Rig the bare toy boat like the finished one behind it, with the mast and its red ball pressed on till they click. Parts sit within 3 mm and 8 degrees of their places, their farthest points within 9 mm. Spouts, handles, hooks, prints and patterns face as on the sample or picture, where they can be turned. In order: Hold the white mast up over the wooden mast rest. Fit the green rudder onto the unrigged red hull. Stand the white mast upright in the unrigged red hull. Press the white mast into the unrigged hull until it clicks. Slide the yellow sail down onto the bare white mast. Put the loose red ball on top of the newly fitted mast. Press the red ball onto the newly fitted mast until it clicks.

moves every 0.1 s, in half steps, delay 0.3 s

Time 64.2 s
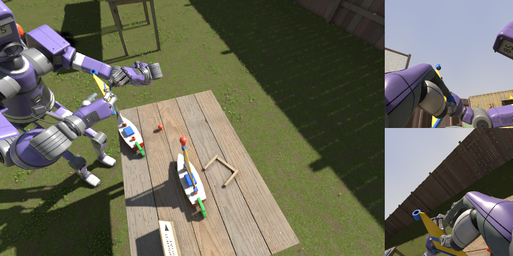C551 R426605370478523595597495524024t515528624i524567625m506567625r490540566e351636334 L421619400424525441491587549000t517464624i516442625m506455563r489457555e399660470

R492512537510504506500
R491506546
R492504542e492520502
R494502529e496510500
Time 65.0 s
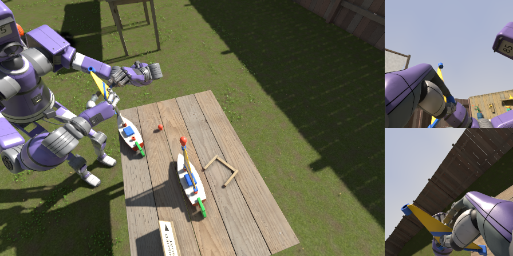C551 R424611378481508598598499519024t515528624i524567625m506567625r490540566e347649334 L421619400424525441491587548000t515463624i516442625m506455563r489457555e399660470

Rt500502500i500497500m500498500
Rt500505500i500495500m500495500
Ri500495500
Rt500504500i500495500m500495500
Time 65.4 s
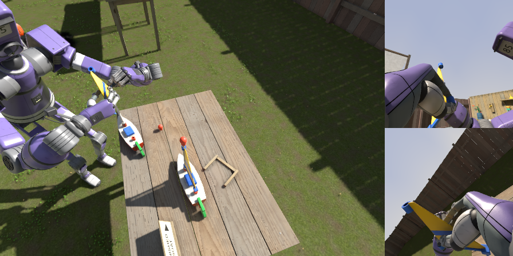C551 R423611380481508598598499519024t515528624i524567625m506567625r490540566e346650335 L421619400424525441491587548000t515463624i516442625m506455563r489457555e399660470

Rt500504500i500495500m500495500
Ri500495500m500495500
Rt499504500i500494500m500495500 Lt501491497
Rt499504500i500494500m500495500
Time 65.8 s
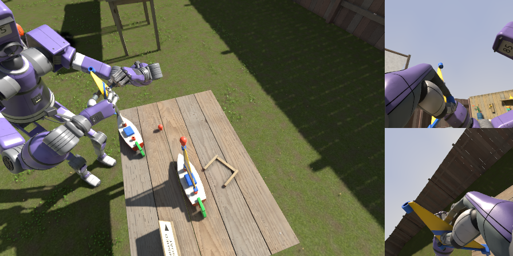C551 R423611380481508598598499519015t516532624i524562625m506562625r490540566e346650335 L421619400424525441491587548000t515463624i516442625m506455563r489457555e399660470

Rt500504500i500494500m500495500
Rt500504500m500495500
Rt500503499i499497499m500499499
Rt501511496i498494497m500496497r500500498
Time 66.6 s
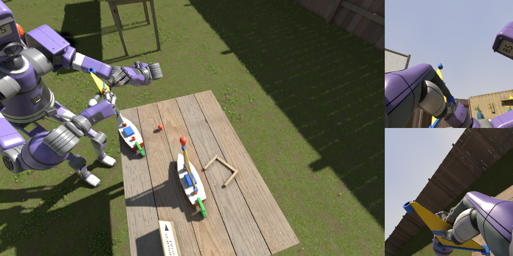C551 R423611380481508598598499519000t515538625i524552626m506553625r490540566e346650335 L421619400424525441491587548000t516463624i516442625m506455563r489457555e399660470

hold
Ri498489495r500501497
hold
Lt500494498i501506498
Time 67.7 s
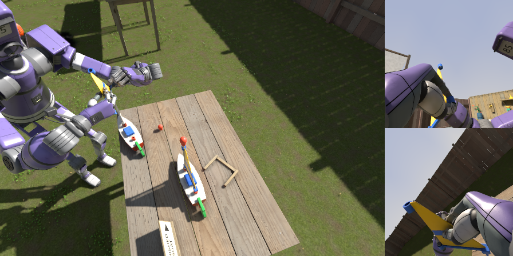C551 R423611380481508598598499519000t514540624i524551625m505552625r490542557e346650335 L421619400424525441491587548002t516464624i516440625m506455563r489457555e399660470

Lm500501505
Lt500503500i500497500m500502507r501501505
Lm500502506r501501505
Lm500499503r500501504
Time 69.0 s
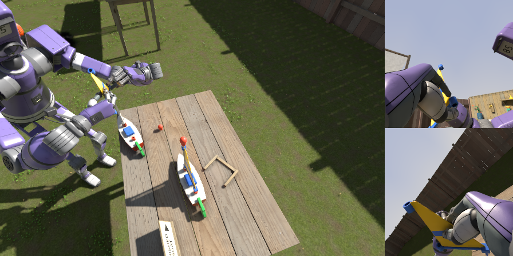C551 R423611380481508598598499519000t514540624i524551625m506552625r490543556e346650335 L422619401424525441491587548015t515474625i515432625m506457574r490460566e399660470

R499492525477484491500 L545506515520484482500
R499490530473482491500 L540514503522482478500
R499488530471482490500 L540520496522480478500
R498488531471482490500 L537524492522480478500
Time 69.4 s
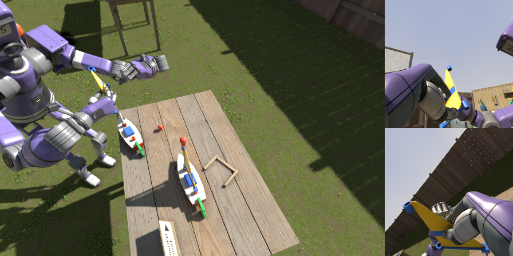C551 R423611383475516596597499525000t514540624i524551625m506552625r490543556e348646335 L431618406429535439494584554015t515474625i515432625m506457574r490460566e403653471

R498488531473482491500 L536526491522482478500
R498492531472482493500 L536526491522482478500
R498496531470482491500 L537526489522480478500
R499504525473482491500 L534526490521480480500
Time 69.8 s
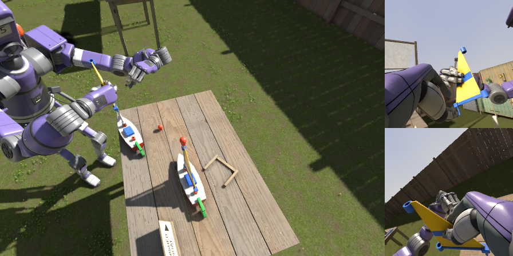C551 R422609388465537586592499538000t514540624i524551625m506552625r490543556e354636339 L439623405444554437498575566015t515474625i515432625m506457574r490460566e405646474

R499510518476482490500 L531522491518484481500
R499516509482488494500 L523516493515488486500
R500516504 L515510495511492490500
R500514500 L508506498
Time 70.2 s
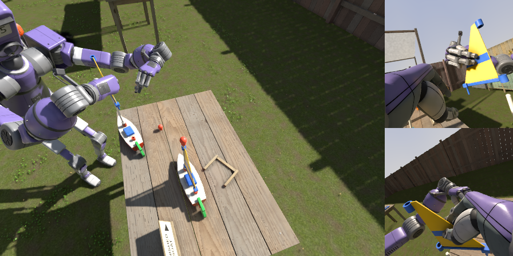C551 R422610394457554572587502550000t514540624i524551625m506552625r490543556e359625344 L447629403461570440498564577015t515474625i515432625m506457574r490460566e407641475

L503500499501498498500e499496509
L500500500
hold
hold
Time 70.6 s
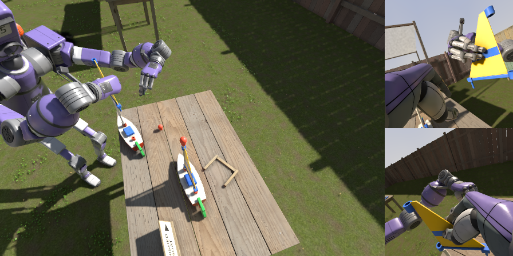C551 R421613394456559567585503553000t514540624i524551625m506552625r490543556e360624346 L450631403468576443499559580015t515474625i515432625m506457574r490460566e407639475

R501506503501502498500
R502512504499504497500
R501514503
R500510500
R500510500
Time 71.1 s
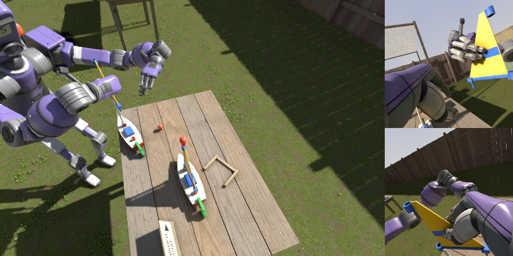C551 R422613394456559568585503552000t515540624i524551625m506552625r490543556e360624345 L450631403469576443498559580015t515474625i515432625m506457574r490460566e407639476

R500510500
hold
hold
hold
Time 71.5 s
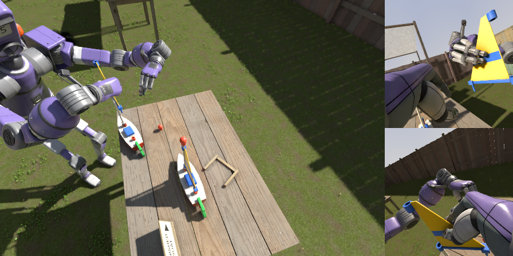C551 R422616395458560568586502551000t514540624i524551625m506552625r490543556e359627345 L450631403469576443498559580015t515474625i515432625m506457574r490460566e407639476

R500534500500502500500
R501568498501502498500
R499590497
R501584498
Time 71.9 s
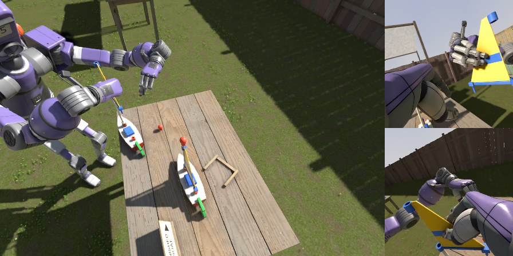C551 R422617395458560568586502551000t514540624i524551625m506552625r490543556e359627344 L450631403469576443498559580015t515474625i515432625m506457574r490460566e407639476

R500580500e482548491
R499578502e484542492
R498572499
R500560500
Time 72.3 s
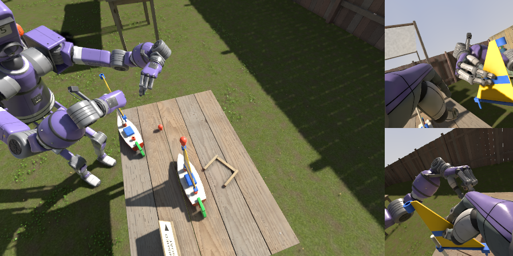C551 R422632394459560569586502550000t514540624i524551625m506552625r490543556e356639343 L450631403469576443498559580015t515474625i515432625m506457574r490460566e407639476

R500544500
R500532500
R500520500
R500512500
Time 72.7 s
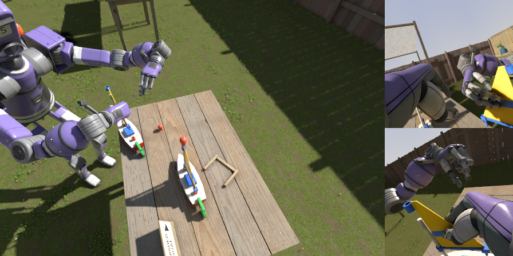C551 R422646394459560569586502550000t514540624i524551625m506552625r490543556e353647342 L450631403469576443498559580015t515474625i515432625m506457574r490460566e407639476

R500510500
R500510500
R500508500
hold
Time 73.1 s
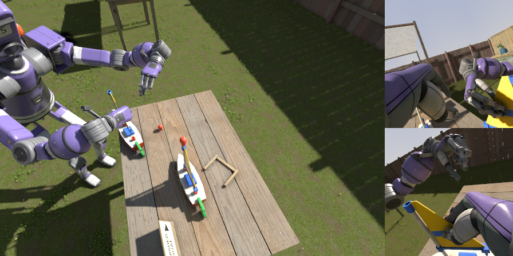C551 R422651395459560569586501550000t514540624i524551625m506552625r490543556e352649342 L450631403469576443498559580015t515474625i515432625m506457574r490460566e407639476

hold
hold
R500512500500502500500
R500524500
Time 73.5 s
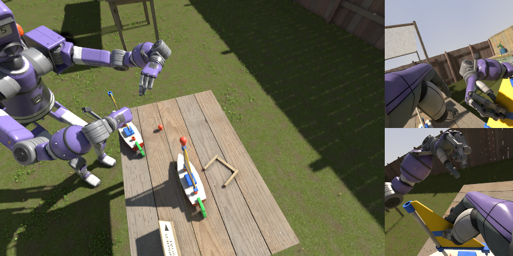C551 R422653395459560569586502550000t514540624i524551625m506552625r490543556e352650342 L450631403469576443498559580015t515474625i515432625m506457574r490460566e407639476

R500534500500502500500
R500530500500502500500
R498524499t502519493m500490495
R498518499
R500516500
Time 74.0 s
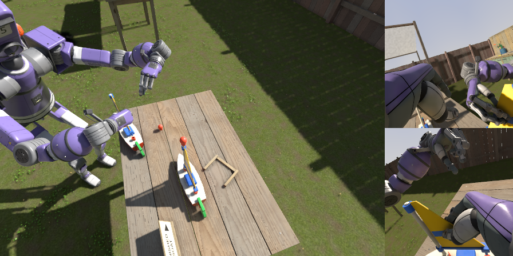C551 R422657395460560569587502549000t514540624i524551625m506552625r490543556e351652343 L450631403469576443498559580015t515474625i515432625m506457574r490460566e407639476

R500516500
R500510500
hold
hold
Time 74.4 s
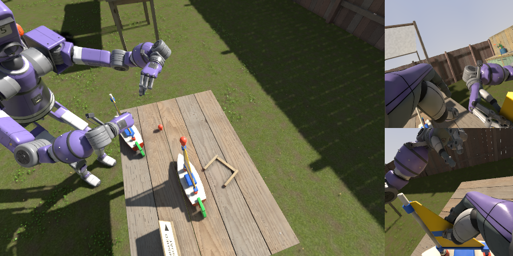C551 R422661394460560569587502549000t515540624i524551625m508552625r490543556e350655343 L450631403469576443498559580015t515474625i515432625m506457574r490460566e407639476

Rt501515494i498493497m498493496
Rt500505498i499498499m499497499
Rt500499500i500501500m500501500
Rt500499500i500501500m501501500
Rt500499500i500502500m501502500
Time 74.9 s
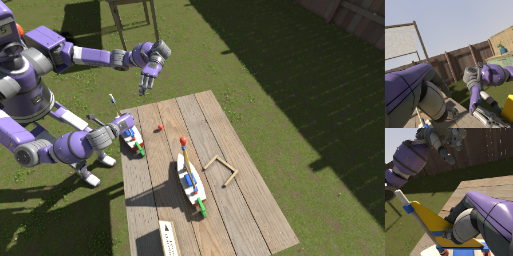C551 R422663394460560569587502549000t515539624i524551625m508552625r490543556e350655343 L450631403469576443498559580015t515474625i515432625m506457574r490460566e407639476

Rt500498500i500502500m500502500
Rt500494500i500507500m500507500r500499501
Rt500490500i500511500m499510500r500499505
Rt501493500r500498506
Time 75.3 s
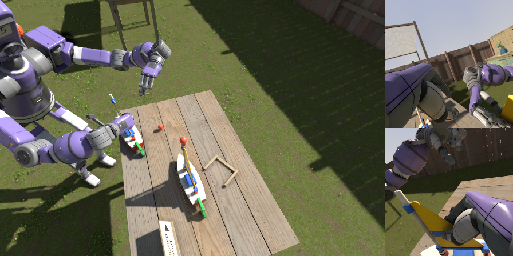C551 R422663394460560569587502549001t514537624i524553626m508554626r490543556e350655343 L450631403469576443498559580015t515474625i515432625m506457574r490460566e407639476

Rm499505500r500498506
Rr500499505
Rm499500500
Rr500500502
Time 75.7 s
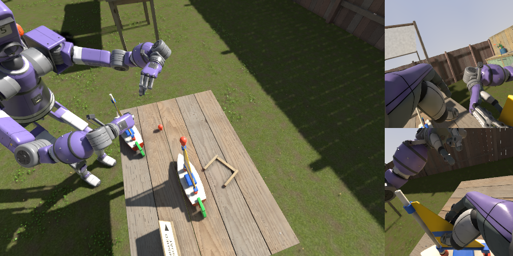C551 R422663394460560569587502549019t514529624i524563625m508563625r490541560e350655343 L450631403469576443498559580015t515474625i515432625m506457574r490460566e407639476

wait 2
Lt500501500i500499501
Lt499509501i500489502m499499511
Lt499522502i501477502m498487534
Lt500532499i504469499m499457547
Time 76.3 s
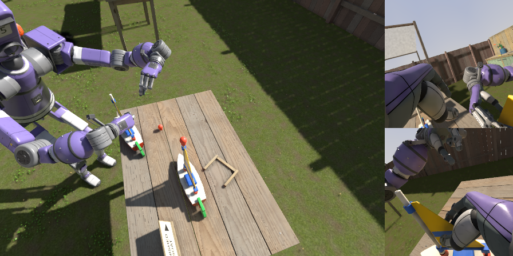C551 R422663394460560569587502549021t515528624i524565625m506565625r490540566e350655343 L450631403469576443498559580015t515474625i515432625m506457574r490460566e407639476

Lt501529497i508474497m500445538
Lm502452516
Lm502474502
hold
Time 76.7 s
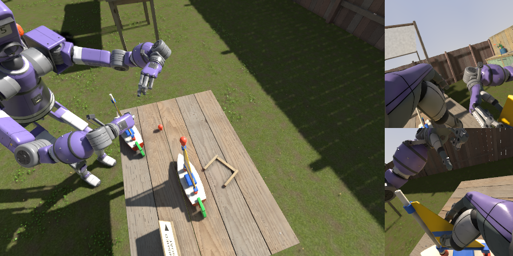C551 R422663394460560569587502549021t515528624i524565625m506565625r490540566e350655343 L450631403469576443498559580068t515500626i518404627m504432619r490460566e407639476

Lm500496499
R503496495 L500506500501500498500t500495501i500505500m500506499
R507486488 L502514501502498492500t500490501i500511500m500511499
R514470476498500499500t500495500i500506500m500506500 L502532504506496485500t500486501m500512500
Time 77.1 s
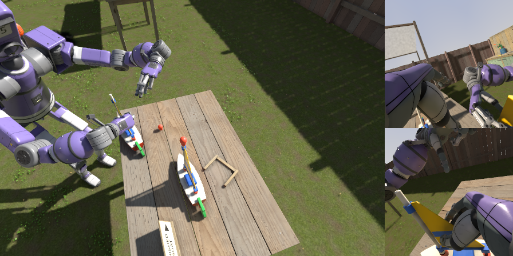C551 R422663394460560569587502549021t515528624i524565625m506565625r490540566e350655343 L450631403469576443498559580096t515512623i523396625m507395626r490460566e407639476

R524450461498502496500t500489500i500512500m500512500 L503550507512496477500t500487500i501506498m500513500
R526442448496504491500t500489500 L503566507515494471500t499488500i501507499m500513500
R521446438490508482500t500493500 L504572509516494470500t499487500i500512500m500512500
R514460441487512478500 L504574509516494470500t500487500i500514500m500512500
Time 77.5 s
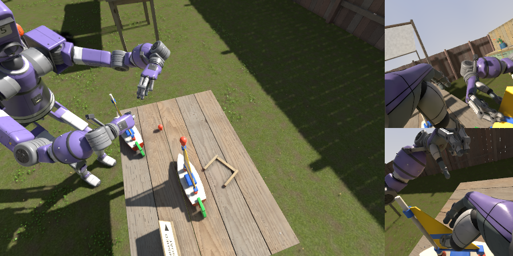C551 R424659391460561569587502549027t515526624i524568625m506568625r490540566e351652343 L451636403475580445501557582078t516500624i523408626m506406625r490460566e407641477

R508474458491510483500 L504574509517494468500t501500500i500504500m500503500
R503488479496504491500 L505576508515494467500t501495500i500502500m500503500r500500499
L507576509515494467500t500501500i500502500m500502500r500500501
R501500498 L506576506516494470500t500496500i500505500m500504500r500500501e481524533
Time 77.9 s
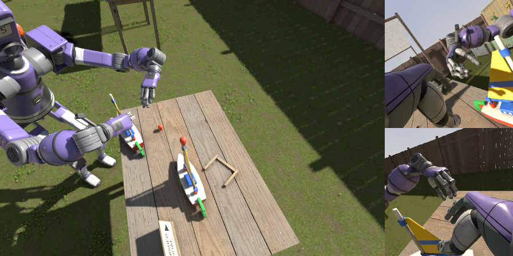C551 R428649379472569567590494543045t515517624i524576626m506577625r490540566e352644339 L453651405496589454509546588049t515485624i524421625m506422625r490460566e404647483

L504576505517494468500t499500500i500501500m500501500
L505574503517494468500t500491499i500503500m500503500r500500498
L507572500516494470500t500498500m500501500r500500499
L507558497512496477500t500495500i500503500m500503500
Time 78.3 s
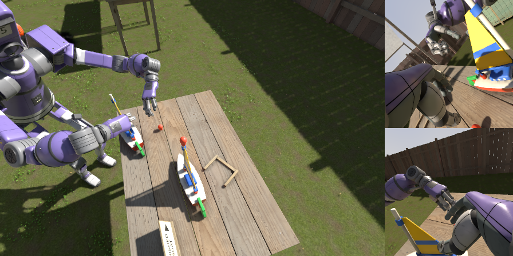C551 R428648377475570566590492543045t515517624i524576626m506577625r490540566e351644337 L455667407519592465514533593045t515484625i524424625m506424625r490460567e400654490

L504542498508498484500t500501500i500501500m500500501r500500501
L504522498502498492500t500501500
Lm500499500
hold
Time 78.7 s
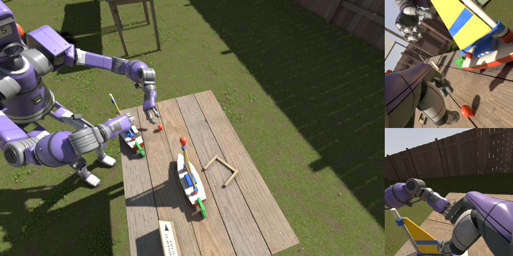C551 R428648377475570566590492543045t515517624i524576626m506577625r490540566e351644337 L457680407537589474516521596038t515479624i524426625m506426625r490460566e396659493

hold
L500504500
L503512499
L505524499
L507532497
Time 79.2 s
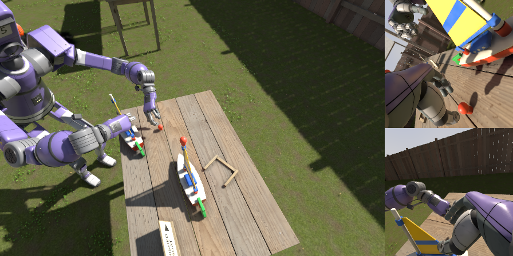C551 R428648377475570566590492543045t515517624i524576626m506577625r490540566e351644337 L457682407539588475516520597040t515481624i524426625m506426625r490460566e395660494

L507538497
L507536497
L507528497
L504516498
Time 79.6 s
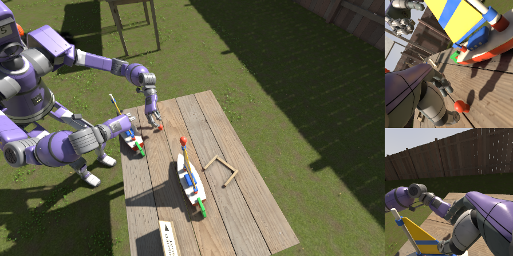C551 R428648377475570566590492543045t515517624i524576626m506577625r490540566e351644337 L458686407539588475516520597040t515481624i524426625m506426625r490460566e395661493

L501508498
hold
hold
Lt500495500i500504500m500505500
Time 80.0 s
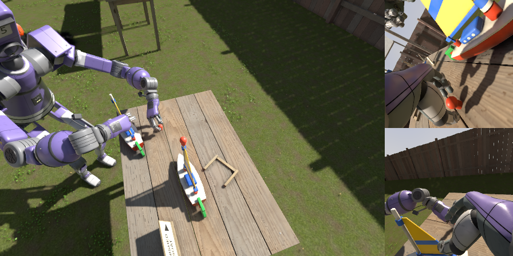C551 R428648377475570566590492543045t515517624i524576626m506577625r490540566e351644337 L459692406539588475516520597040t515481624i524426625m506426625r490460566e394663491

hold
Lt500495500i500504500m500505500
Lt500496500i500504500m500505500
Lt500496500i500504500m500505500
Lt500496500i500504500m500505500
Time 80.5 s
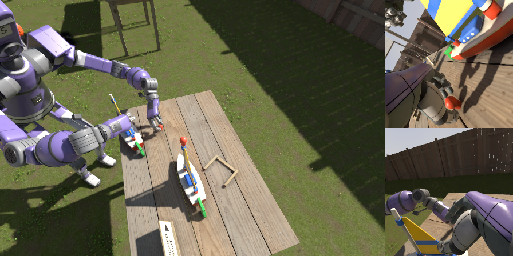C551 R428648377475570566590492543045t515517624i524576626m506577625r490540566e351644337 L459692406539588475516520597033t515477624i524429625m506429625r490460566e394663491

Lt500496500i500504500m500505500
Lt500496500i500504500m500505500
Lt500501500i500504500m500500499
Li500505500m500499499
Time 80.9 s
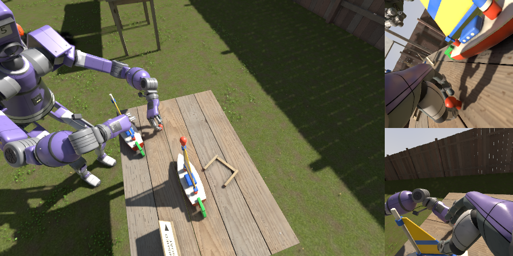C551 R428648377475570566590492543045t515517624i524576626m506577625r490540566e351644337 L459692406539588475516520597024t515473624i524434625m506435625r490460566e394663491

Lt500493499i500501500m500504499
Lt501484496i499503498m500508498r500500497
Lt501485496
Lt501486496i499505498m499508497r500500497
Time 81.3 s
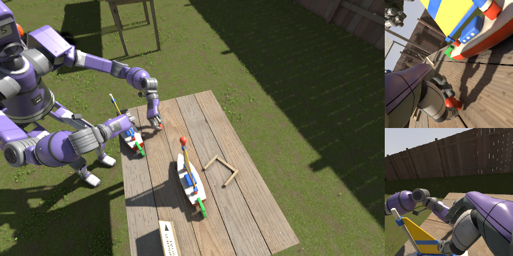C551 R428648377475570566590492543045t515517624i524576626m506577625r490540566e351644337 L459692406539588475516520597022t515474625i524438626m506436625r490460566e394663491

Lt501486496i499506499m499509497r500500497
Lr500500497
Lt501485496i499507498m500509496r500500497
Lr500500497
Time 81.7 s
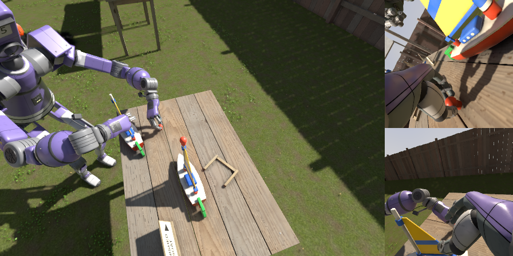C551 R428648377475570566590492543045t515517624i524576626m506577625r490540566e351644337 L459692406539588475516520597019t515470624i524437625m506437626r490460563e394663491

Lt501484495
L500494500m500509496r500499497
L500484500t501483495
L497462501500502500500i499507498m499510496
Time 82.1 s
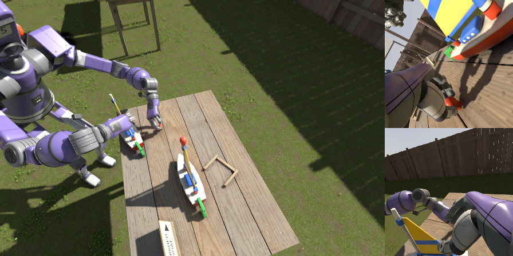C551 R428648377475570566590492543045t515517624i524576626m506577625r490540566e351644337 L459692406539588475516520597018t515471624i524438625m506437625r490460559e394663491

L491434499500506500500t502482495r500499499
L480414498498510499500t502482494
L465404496497512501500r500498499
L455402497497514501500
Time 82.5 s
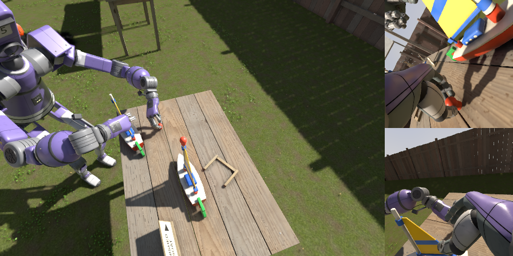C551 R428648377475570566590492543045t515517624i524576626m506577625r490540566e351644337 L459689406539589475516520597018t515470624i524438625m506437625r490459557e395662491

L451402496497514501500t501482494i498508497m500511495
L449408495497514501500t501481494i498509497e513464510
L446410496497514501500
L441410497497514501500
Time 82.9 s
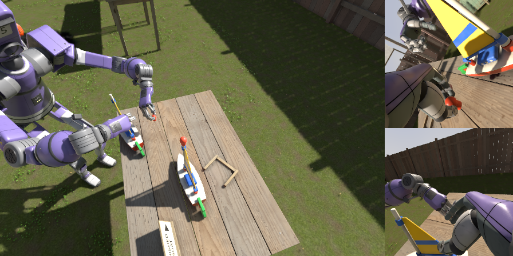C551 R428648377475570567590492543045t515517624i524576626m506577625r490540566e351644337 L453670405537588470524522595018t516470624i524437625m506437625r490457556e397656493

L440414499497514501500
L438412498499516502500
L436414499499516502500
L433418499497514501500
